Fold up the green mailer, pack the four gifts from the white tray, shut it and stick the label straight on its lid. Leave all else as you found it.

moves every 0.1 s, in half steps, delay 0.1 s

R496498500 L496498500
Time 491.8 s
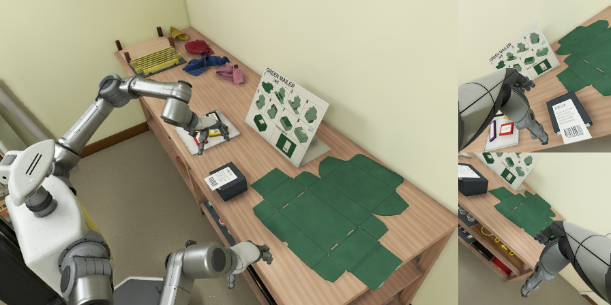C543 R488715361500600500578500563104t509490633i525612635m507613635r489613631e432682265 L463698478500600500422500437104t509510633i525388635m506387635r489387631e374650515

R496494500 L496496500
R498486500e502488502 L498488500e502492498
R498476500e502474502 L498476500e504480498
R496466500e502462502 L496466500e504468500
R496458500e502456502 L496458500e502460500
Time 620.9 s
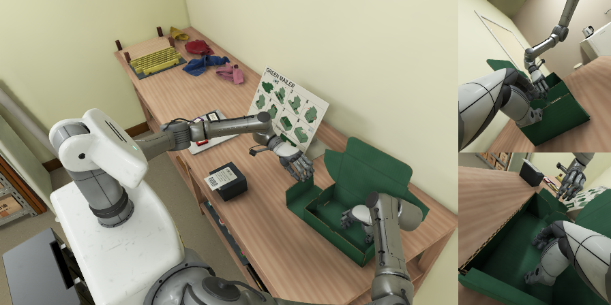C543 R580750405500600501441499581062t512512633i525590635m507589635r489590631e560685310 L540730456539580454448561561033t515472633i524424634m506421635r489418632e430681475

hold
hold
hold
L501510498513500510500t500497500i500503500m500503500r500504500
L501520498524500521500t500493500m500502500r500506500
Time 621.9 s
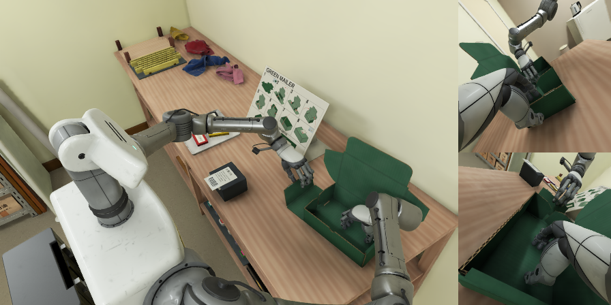C543 R580750405500600501441499581062t512511633i525590635m507589635r489590631e560685310 L540739456518596478438528573034t514475634i525424635m506424635r489425632e437669479

L504524491519500515500t500497500i500504500m500505500r500506500
L504512495511500509500t500497500i500504500m500505500
Lt500497500i500504500m500505500
hold
Lt501497500i500504500m500504500r500503500
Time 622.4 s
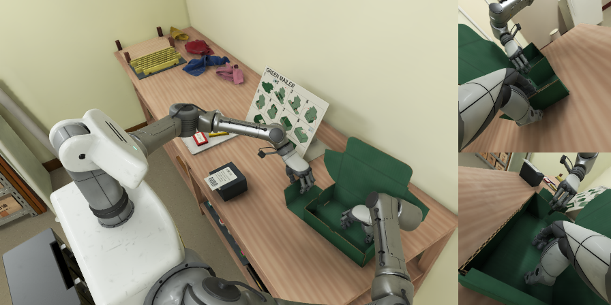C543 R580750405500600501441499581062t512511633i525590635m507589635r489590631e560685310 L540743455509599489436514575020t516468634i525432635m506432635r489432632e441666478

L501502498t501497500i500504500m500504500r500504500
Lt501497500
L501502498t501496500
Lt500493498i499504499m500503499
Lt500501500i500501500m501500500
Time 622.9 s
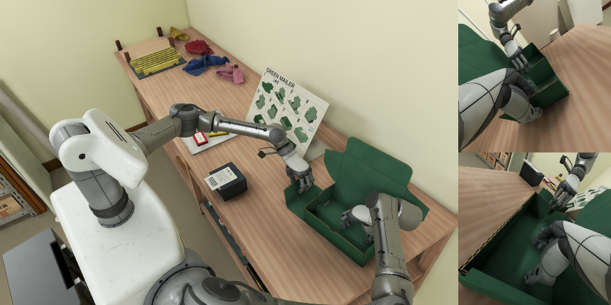C543 R580750405500600501441499581062t512512633i525590635m507589635r489590631e560685310 L540743455509599489436514575011t516463634i525436635m506436635r489436632e441666478

Lt500499501i500501500m500501500r500502500
Lt500500501i501501500m500502500r500503500
Lt500497500i500502500
Lt500494498i500503499
Lt501486495i499508497m500504498
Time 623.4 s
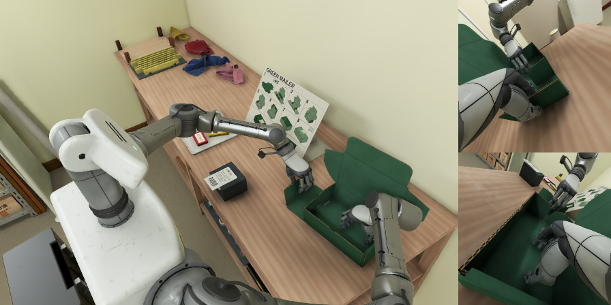C543 R580750405500600501441499581062t512512633i525590635m507589635r489590631e560685310 L540743455509599489436514575005t517461634i525439635m506439635r489439632e441666478

Lt500501500i500499500m500499500r500501500
Lt500495498i499502499m500502499r500504500
Lt501486495i498507497m500504498r500505500
L504498498502500501500t502477490i498512495m500507497
L513476487511500509500t502477490i498512495r500506497
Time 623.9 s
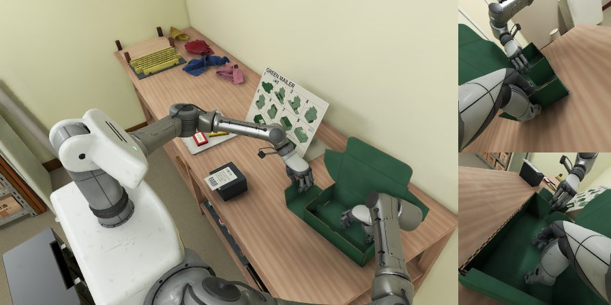C543 R580750405500600501441499581062t512512633i525590635m507589635r489590631e560685310 L540743455509599489436514576000t518457633i524442634m507441634r489441632e441666478

L523454473521500516500t502478491i499511496r500507497
L532444462526498522500t502480491i499510496
L536448457527498523500t501482492i499508497m499505498r500506498
L538452454526500522500t501485494i498506497m499504498e580436471
L540458450523500520500t500488496i498505498m499503499e579448462
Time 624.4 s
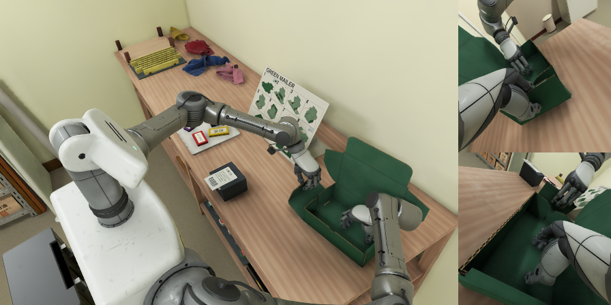C543 R580750405500600501441499581062t512511633i525590635m507589635r489590631e560685310 L546732448493599509436489576000t518456633i525442634m507441635r489440633e456650476

L542464449519500515500t500490496i499505498e572460459
L538476454513500510500t500493498i500504499m500502499r500505498e560476461
L510496490498498499500t500497499i500501499m500501499r500502499
L477516530487498487500t500500499i500499500m500500499r500499500
L463526548484500485500t500500499m500499500
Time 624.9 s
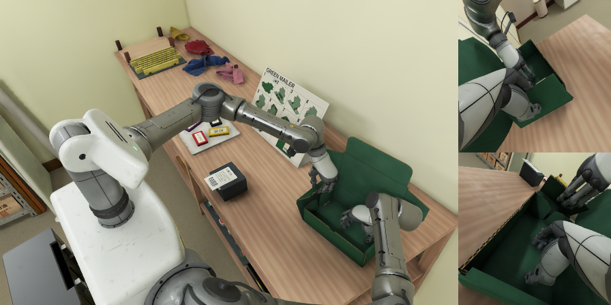C543 R581750405500600501441499581062t512512633i525591635m507590635r489590631e560685310 L551727441485597518437477574000t517457633i524441634m506440635r488440633e462646472

L471524538487500490500t500499500
L482518524490500493500t500499500
L488508516494500495500t500501500i500498500m500498500r500498500
L498474503494500495500t499506500i500493500m500493500r500494499
L506440495492500494500t499504500i500497500m500497500r500497499e493472510
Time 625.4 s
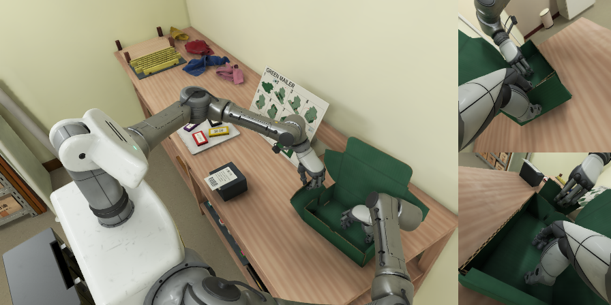C543 R581750405500600501441499581062t512512633i525591635m507589635r489590631e560685310 L546730448493599508436489576003t517459633i524439634m506439635r488438633e453650477

L502436497487500490500t499505501i500495501m500495501r500494499
L494456505481500485500t499504501i500497501m500497500r500495500
L483482519473500479500t499507501i500493501m500494500r500493500
L477502527470500477500t499503501i500497500m500498500r500499500
L471512531471500475500t499505500i501495500m500496500r500497499
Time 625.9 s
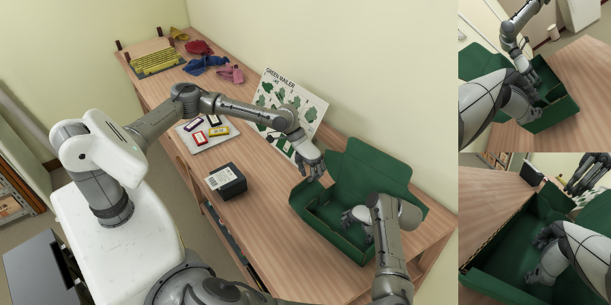C543 R581750405500600501441499581062t512512633i525591635m507589635r489590631e560685310 L544719449507599492436511576020t516467634i524431635m506431635r488429632e441652482

L473512529471500475500t500502500i501498500m500499500r500500499
L473512529470500477500t499505500i500495500m500495500r500495500
L477514527470500477500t500502500i500498500m500499500r500499500
L479524524470500477500t499504500i500496500m500496500r500496500
L481536521470500477500t499506500i500494500m500494500r500494500e478576476
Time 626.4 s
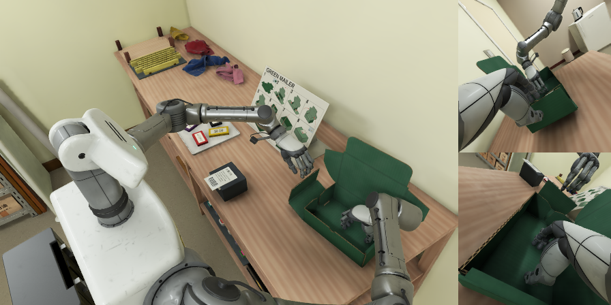C543 R580750405500600501441499581062t512512633i525590635m507589635r489590631e560685310 L538721455529590467442544569029t515472634i525426635m506427635r488426631e427669481

L486554515473500477500t499508500i500492500m500491500r500491500e493580467
L493566510474500478500e510580457
L496574505473500479500e529578446
L499574502475500481500e543568444
L509550489481500485500t500501500e541544456
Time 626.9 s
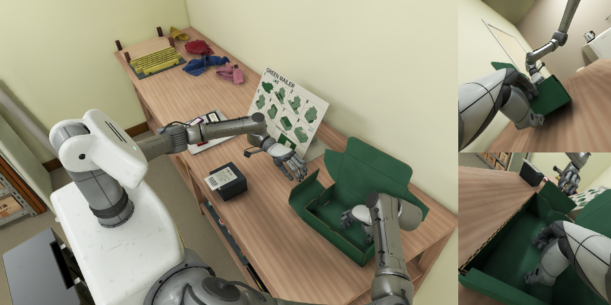C543 R580750405500600501441499581062t512512633i525590635m507589635r489590631e560685310 L536735458546571447454570554045t514480634i525418635m506418635r488418631e430689470

L521520473489500491500
L531498463492500494500
L534490458492500494500
L534486458492500494500e522522471
L536484457494500495500
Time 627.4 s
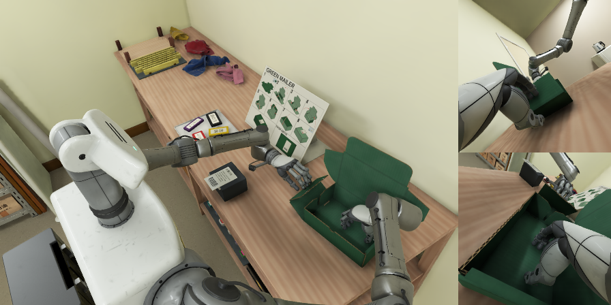C543 R580750405500600501441499581062t512511633i525590635m507589635r489590631e560685310 L542738450551561439461579546046t514480634i525418635m506418635r488417631e437695463

L537480455
L537474458
L535474461506500505500
L531476463514500511500
L527486468516500512500t500498500
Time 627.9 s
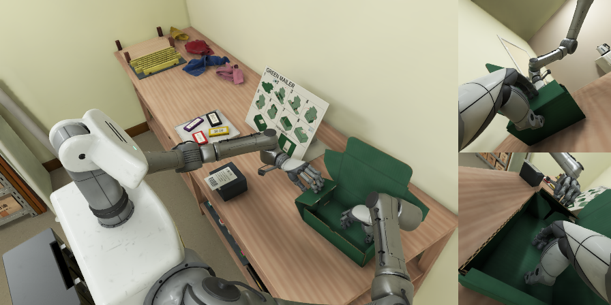C543 R580750405500600501441499581062t512511633i525590635m507589635r489590631e560685310 L551732440551562440460579547048t513482634i525418635m506418635r488417631e439695463

L522494471516498512500e509474517
L520500477517498513500t501496500e510468520
L516504482518500516500t500498500r500501500
L515506484521500519500t500495499i500502500m500501500r500505500
L514508485523500520500t500499500i500501500r500501500
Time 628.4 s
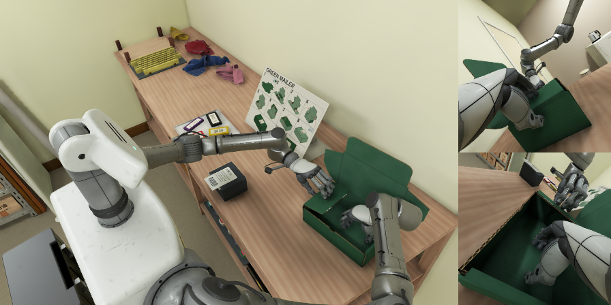C543 R580750405500600501441499581062t512512633i525590635m507589635r489590631e560685310 L555732434542577451450564558046t513481634i525418635m506418635r488418631e442686468

L507506490516500512500
L504504495506500505500
Lt500498500
hold
L502504497502500501500t500499500r500501500
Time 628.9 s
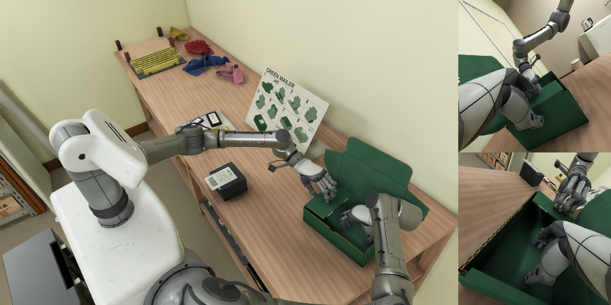C543 R580750405500600501441499581062t512511633i525590635m507589635r489590631e560685310 L556733433536584459446554564046t513481634i525419635m506419635r488419631e444682469

L505508494508500509500t501492499i500504500m500502500r500505500
L509512492519500517500t501492499
L510514490524500521500t501492499r500504500
L509516489526500522500t500493499e542442507
L509518489526500522500t500493500e546442502
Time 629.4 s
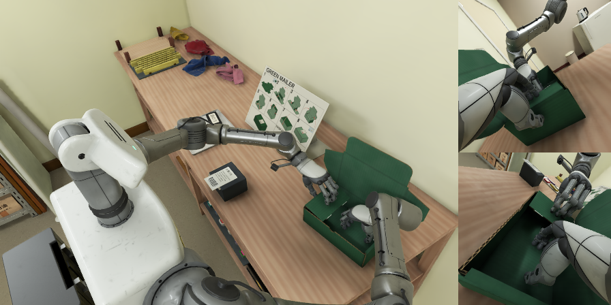C543 R580750405500600501441499581062t512511633i525590635m507589635r489590631e560685310 L557735432525592471440538570041t514479634i525423635m506420635r488424631e450672472

L509518492526500522500t500493500e548446496
L506518495523500520500t500493500e542458492
L505516496519500515500t500492499i500501500m500501500
L502516497516500512500t501489498i499505499m500504499r500501500
L502516497513502513500t500488498i499506499r500503500
